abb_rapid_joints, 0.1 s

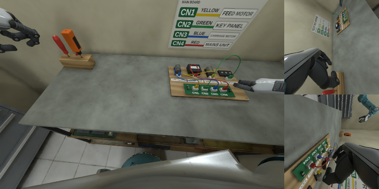R joints 102 123 -97 119 134 -43 -121, 385 -485 924, 71 -17 -68, 23 97 0, 22, tips 17 21 106, 17 73 108, 6 44 74. L joints 91 64 -39 112 94 -88 -24, 502 288 1092, 34 16 -93, -43 90 0, 14, tips 17 -26 106, 18 -67 108, 6 -44 74. Torso joints 208. Base. Camera 182 -11 1249, 56 -8 -83, -15 -99 0
T_ROB_R: MoveAbsJ [101.9,122.7,-96.9,118.8,133.7,-42.7,-120.8], vmax, fine, tool0;
T_ROB_R: g_MoveTo 22.0;
T_ROB_R: Set_thumb [16.7,21.2,106.3];
T_ROB_R: Set_index [16.5,72.9,107.5];
T_ROB_R: Set_middle [6.5,43.5,74.0];
T_ROB_L: MoveAbsJ [91.4,63.9,-39.4,112.4,94.1,-87.7,-24.2], vmax, fine, tool0;
T_ROB_L: g_MoveTo 14.0;
T_ROB_L: Set_thumb [17.0,-26.4,106.1];
T_ROB_L: Set_index [17.6,-67.0,107.9];
T_ROB_L: Set_middle [6.1,-43.8,74.2];
Set_torso [208.0];
Set_base [0.0,0.0,0.0];

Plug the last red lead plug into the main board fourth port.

T_ROB_R: MoveAbsJ [101.2,128.7,-88.9,122.8,134.9,-48.7,-116.7], vmax, fine, tool0;
T_ROB_R: g_MoveTo 22.3;
T_ROB_R: Set_thumb [17.0,20.7,106.7];
T_ROB_R: Set_index [15.9,73.6,107.8];
T_ROB_R: Set_middle [6.5,43.5,74.1];
T_ROB_L: g_MoveTo 14.5;
T_ROB_L: Set_thumb [16.2,-26.1,106.8];
T_ROB_L: Set_index [17.6,-67.6,107.5];
T_ROB_L: Set_middle [6.1,-44.0,73.8];
Set_base [-0.1,-0.1,0.0];
